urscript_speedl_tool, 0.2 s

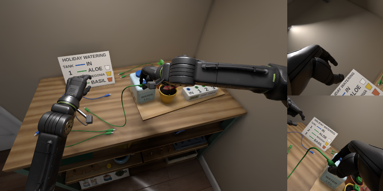R -2 353 378, -31 94 12, -41 -25 88, 3, tips 13 29 104, 13 51 106, 6 38 53, -8 36 47, -19 35 43. L -220 357 395, 2 53 85, -19 83 -52, 14, tips 13 -21 105, 13 -58 105, 6 -37 62, -8 -33 55, -18 -34 49. Base. Head -1 48. Camera 608, 0 74 67, 100 0 0

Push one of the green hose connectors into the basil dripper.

speedl(in_tool([-0.123, 0.120, -0.070, -0.18, 0.47, 0.44]), a=5) # right
rq_move(255) # right
set_thumb([0.000, 0.000, 0.000]) # right
set_index([0.000, 0.000, 0.000]) # right
set_middle([0.000, -0.005, 0.009]) # right
set_ring([0.000, -0.003, 0.008]) # right
set_little([0.004, -0.005, 0.008]) # right
speedl(in_tool([0.000, 0.000, 0.000, 0.00, 0.00, 0.00]), a=5) # left
rq_move(209) # left
set_thumb([0.000, 0.000, 0.000]) # left
set_index([0.000, 0.000, 0.000]) # left
set_middle([0.000, 0.000, 0.000]) # left
set_ring([0.000, 0.000, 0.000]) # left
set_little([0.000, 0.000, 0.000]) # left
set_base([0.000, 0.000, 0.00])
set_head([0.00, 0.00])
